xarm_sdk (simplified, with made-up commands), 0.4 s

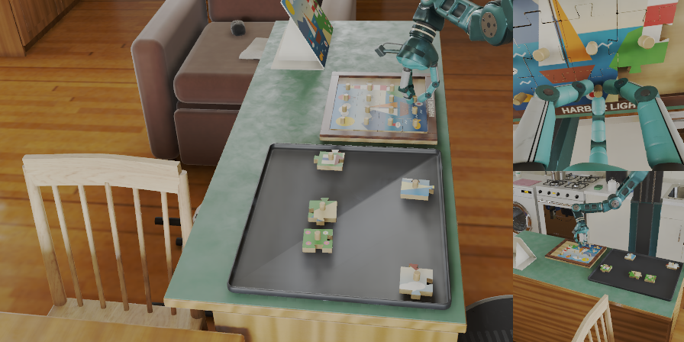R 283 -399 39, 0 0 -100, -73 -69 0, 16, tips 0 -17 152, 14 8 152, -14 8 152. Base. Camera 618 1096 879, 5 -82 -57, -100 0 -7
arm.set_servo_cartesian([283.3, -398.5, 39.3, -179.9, 0.0, -46.7])
arm.set_gripper_position(91)
arm.move_thumb(0.0, -16.8, 151.8)
arm.move_index(13.8, 8.0, 151.9)
arm.move_middle(-13.9, 8.0, 151.6)
base.move(0.0, 0.0, 0.0)

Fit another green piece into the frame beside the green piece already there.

arm.set_servo_cartesian([283.3, -398.7, 41.3, -179.9, 0.0, -46.7])
arm.set_gripper_position(129)
arm.move_thumb(0.0, -19.3, 152.3)
arm.move_index(17.4, 9.9, 152.9)
arm.move_middle(-17.2, 9.8, 152.6)
